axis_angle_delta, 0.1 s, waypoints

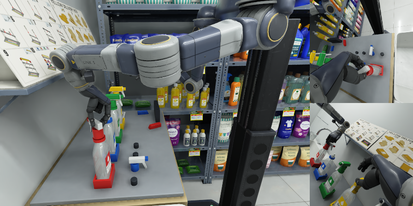R 454 -315 356, 48 42 -77, 58 50 64, 27, tips 15 26 125, 24 67 126, 7 68 125, -10 40 66, -21 39 59. L 565 137 285, 21 18 -96, 73 63 27, 14, tips 15 -33 125, 24 -63 125, 6 -62 125, -10 -42 56, -22 -42 51. Base. Camera 384 679 563, -5 -93 -36, -100 5 -1

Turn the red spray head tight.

right position: 0.0 0.0 -0.1; rotation: -0.56 0.73 0.38 0.8; gripper: 2.6; thumb: 0.0 -0.1 0.0; middle: 0.0 0.0 0.0; ring: 0.0 0.0 0.0; little: 0.0 0.0 0.0
left position: 0.0 0.0 0.4; rotation: 0.66 -0.73 0.18 0.3; gripper: 1.8; thumb: 0.0 0.3 0.0; index: 0.0 -0.3 0.0; middle: 0.0 -0.3 0.0; ring: 0.0 0.1 0.1; little: 0.0 0.0 0.0
